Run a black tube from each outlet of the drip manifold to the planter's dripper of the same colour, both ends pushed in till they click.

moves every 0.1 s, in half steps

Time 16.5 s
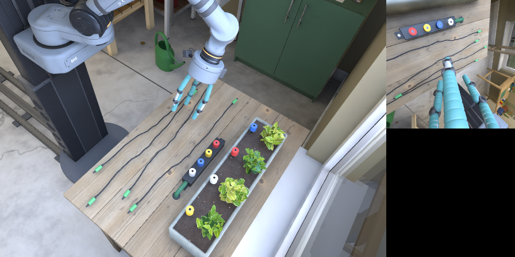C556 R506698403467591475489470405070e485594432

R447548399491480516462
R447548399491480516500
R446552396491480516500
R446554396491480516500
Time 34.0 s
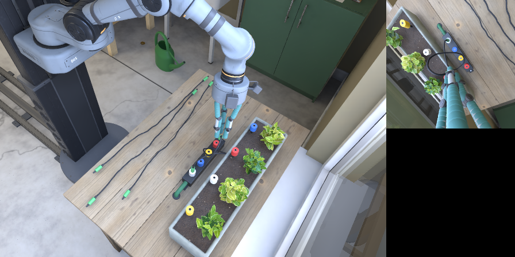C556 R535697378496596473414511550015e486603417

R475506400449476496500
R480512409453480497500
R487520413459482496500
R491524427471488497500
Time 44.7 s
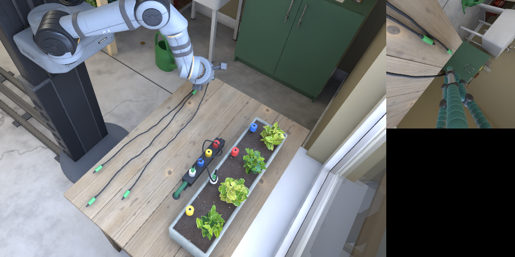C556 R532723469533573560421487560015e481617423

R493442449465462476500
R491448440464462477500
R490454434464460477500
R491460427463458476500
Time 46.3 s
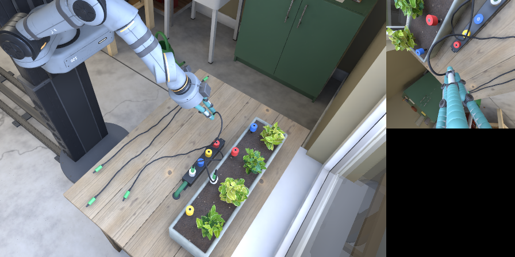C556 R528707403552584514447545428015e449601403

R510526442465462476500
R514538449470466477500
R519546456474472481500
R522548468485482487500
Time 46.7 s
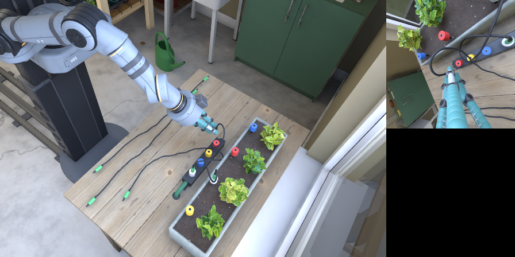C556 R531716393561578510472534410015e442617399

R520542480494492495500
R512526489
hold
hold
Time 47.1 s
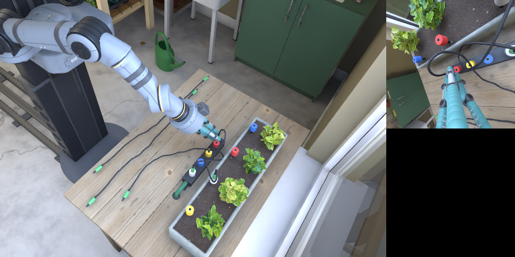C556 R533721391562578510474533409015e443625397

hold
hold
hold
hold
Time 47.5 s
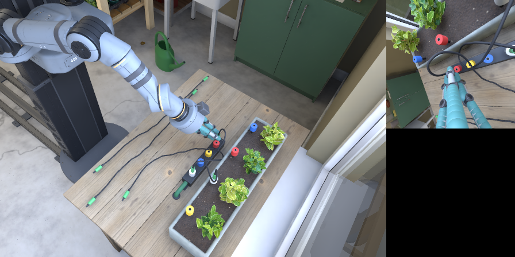C556 R533721391562578510474533409015e443625397

R500500500498500499500
hold
hold
R500508500501500498500
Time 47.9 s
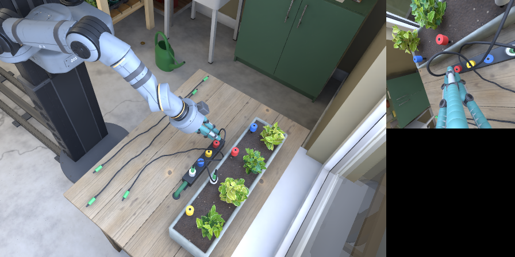C556 R533721391563577510474533409015e443625398

R500516500
R499518502500500497500
R502514501
R500516500
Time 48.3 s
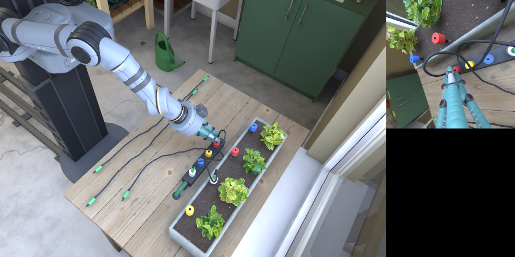C556 R533724391564576510475533409015e442629398

R500516500
R499520502500500503500
R497524503500500506500
R495536503499498507500
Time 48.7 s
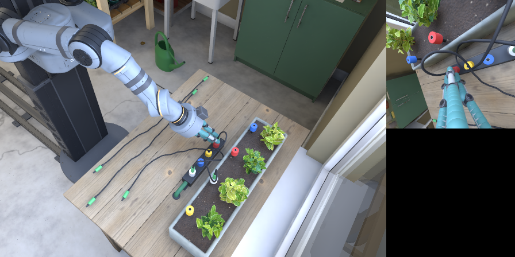C556 R533726391563577510474533409015e443631398

R493544505501498508500
R490552505501500511500
R490560505501500514500
R490560505
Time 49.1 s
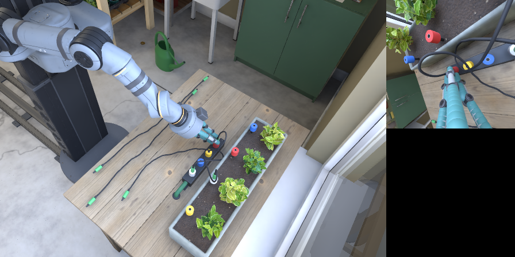C556 R533728391563577510474533409015e444633397

R490548505
R492538503499500510500
R493524502499500507500
R497510500500498503500
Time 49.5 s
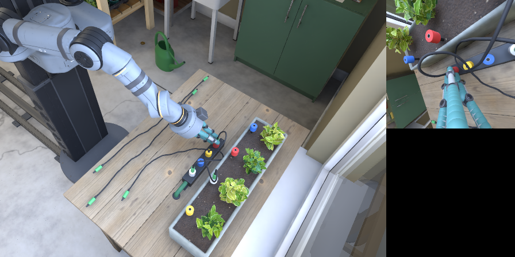C556 R533728391563577510474533409014e443633398

R498496499500500500500
R500492497500500500500
hold
hold
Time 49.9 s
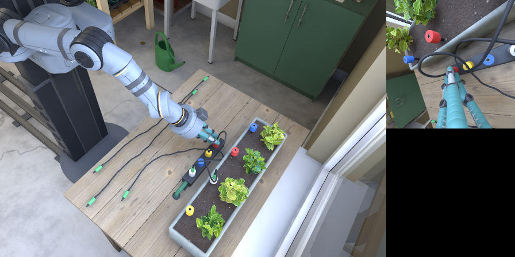C556 R533728391563577510475533409015e443633398

R499498502
hold
R498498499500500500500
hold
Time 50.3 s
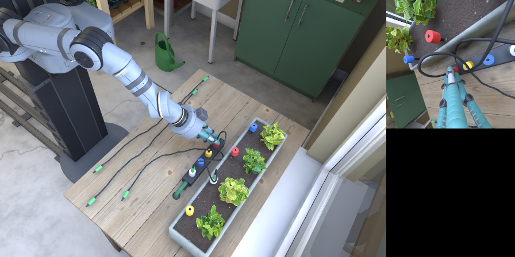C556 R533728391563577510475533409015e443633398

R500500500
hold
hold
hold
R500500500500500500510
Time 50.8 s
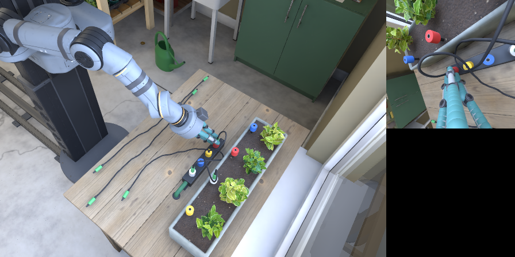C556 R533728391563577510475533409015e443633398

R500500500500500500508
hold
hold
R499500502500500500509
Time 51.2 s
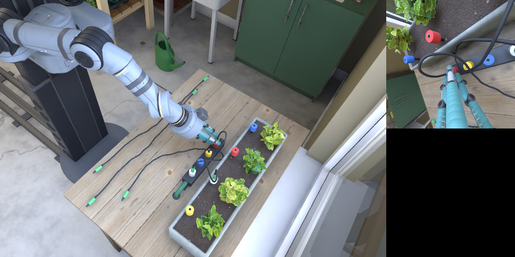C556 R533728391563577510475533409023e443633398

R493490499501500498500
R483476496
R468460494500500500500
R454448492500498503500
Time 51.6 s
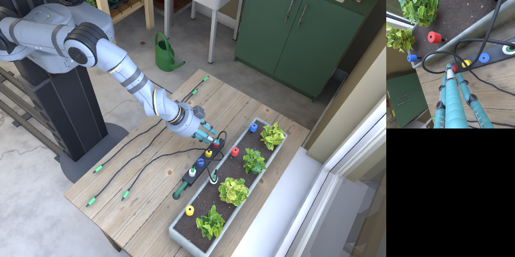C556 R529723390563577510475533409032e439629398

R442454490498496514500
R435472490495490530500
R438490489493486542500
R438502487494484550500
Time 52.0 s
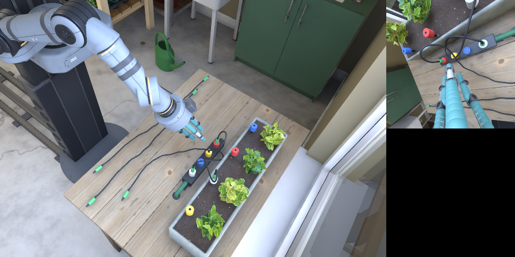C556 R518716388552585511475527407032e441610395

R435506487494482553500
R433506483491480553500
R430506477487476555500
R428508470487474555500
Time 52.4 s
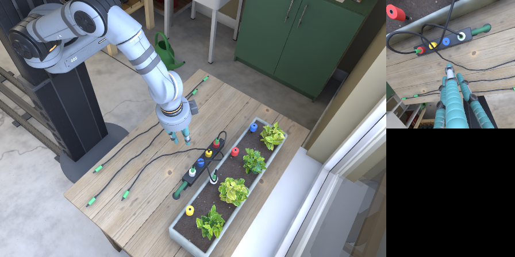C556 R502717384512599510483512402032e455601392

R429508463484474552500
R431510457481472550500
R434512454478470547500
R437516454474468543500
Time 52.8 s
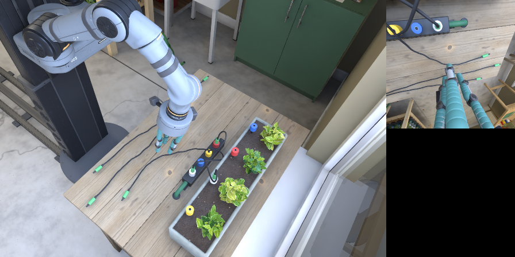C556 R487719375476597497502497400032e465606394

R438520452468468541500
R442526451463470537500
R449530452460470534500
R458534454459474533500
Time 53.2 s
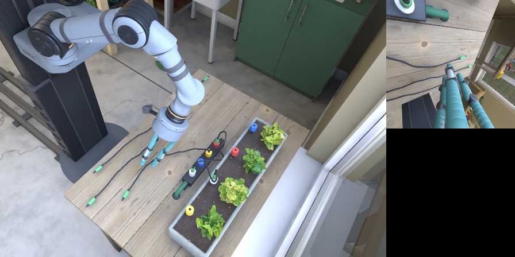C556 R475724364455583467527477407032e474615399

R470532461461478527500
R481526473469482518500
R489516485480488512500
R495508493
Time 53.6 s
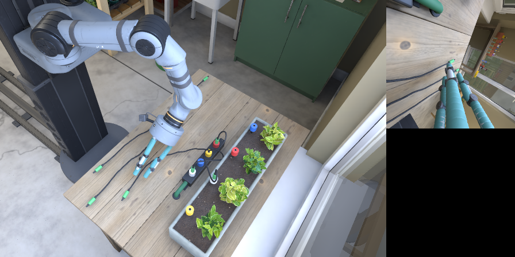C556 R469730358449566444543463418032e481627405

hold
hold
R500500500
hold
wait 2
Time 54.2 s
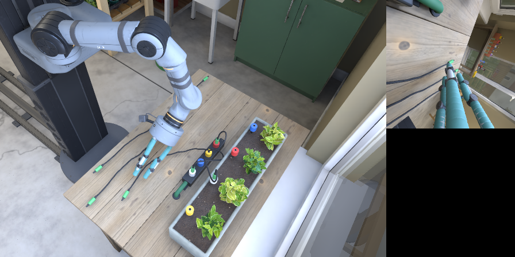C556 R469730358449565443544462418032e481628405

R488510487499492502497e483510496
R474520472497480500495e471510494
R462528462498472499500
R458530459500470500500
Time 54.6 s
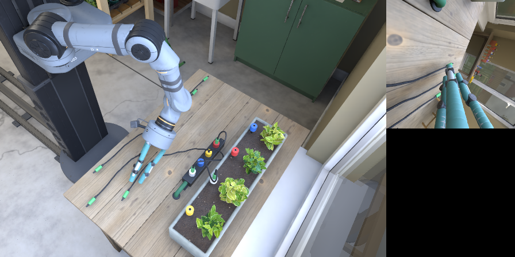C556 R466733354455564438551461423027e476630404

R464530462500472500500
R472530468500478500500
R483524480500488500500
R493518489500496500495
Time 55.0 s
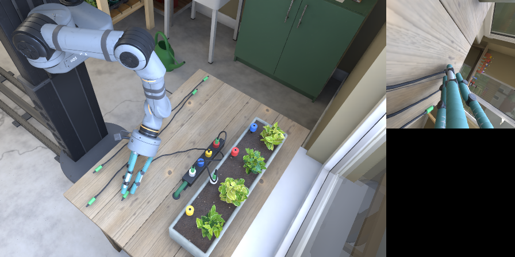C556 R458740346467564430565461434027e470634400

R500512494
R498506496
hold
hold
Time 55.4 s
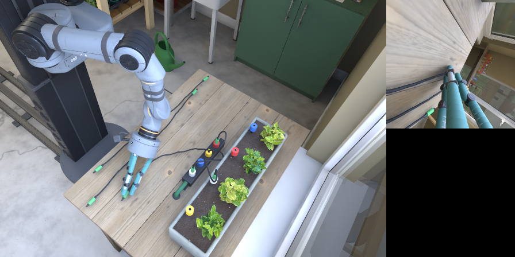C556 R458741346468564430565461435022e470635400

R500504497500500500478
hold
R500502497
hold
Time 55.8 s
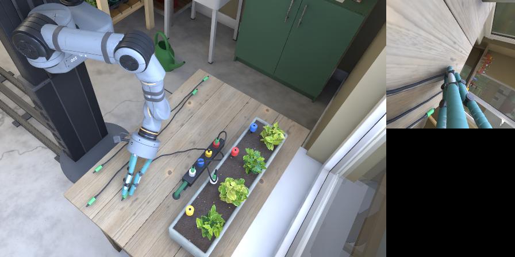C556 R458741345467564430565462435016e470636399

hold
hold
hold
hold
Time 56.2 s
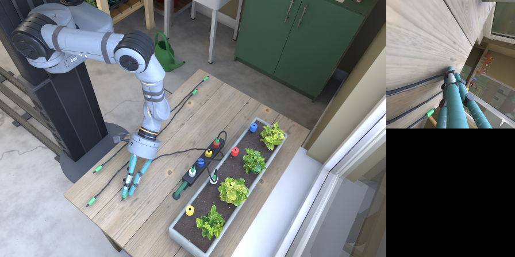C556 R458741345468564430565461435016e470636399

hold
hold
R500488500
R500470500500502497500
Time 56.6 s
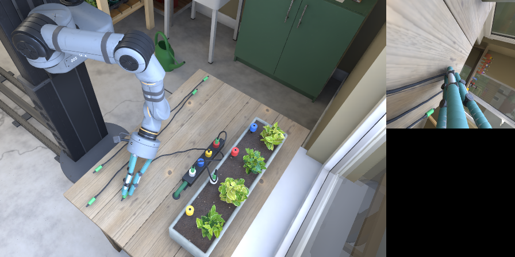C556 R458741345468564430565461435015e470635399

R506444502500506487500
R513422506498514477500
R519408511497522463500
R528402513496528452500
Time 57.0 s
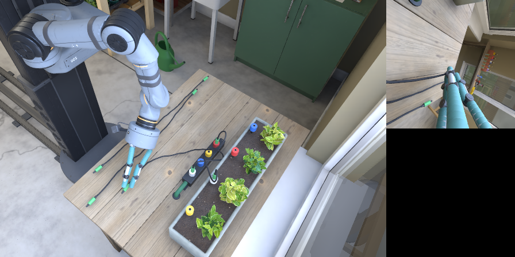C556 R461725347473569432551451430015e463617400

R537404516499528449500
R546412520499528449500
R556424524502526449500
R562432526504524449500
